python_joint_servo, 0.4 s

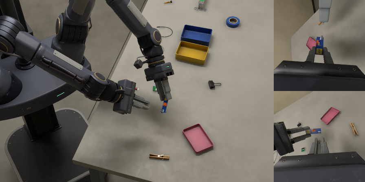R joints -46 56 -10 80 53 21 135, 503 267 141, 27 71 -65, 68 -62 -39, 9. L joints -18 24 -59 118 94 38 -14, 496 361 116, 74 -15 -66, -67 -26 -69, 24. Torso joints 508. Camera 1252 -209 1275, -55 33 -77, 53 85 -2
right.servo_j([-0.800, 0.975, -0.172, 1.404, 0.920, 0.364, 2.361])
right.gripper.move(0.009)
left.servo_j([-0.313, 0.422, -1.034, 2.058, 1.639, 0.657, -0.250])
left.gripper.move(0.024)
torso.move(0.508)

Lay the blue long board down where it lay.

right.servo_j([-0.786, 0.934, -0.168, 1.448, 0.918, 0.369, 2.342])
right.gripper.move(0.000)
left.servo_j([-0.219, 0.563, -1.024, 1.896, 1.324, 0.938, 0.286])
left.gripper.move(0.000)
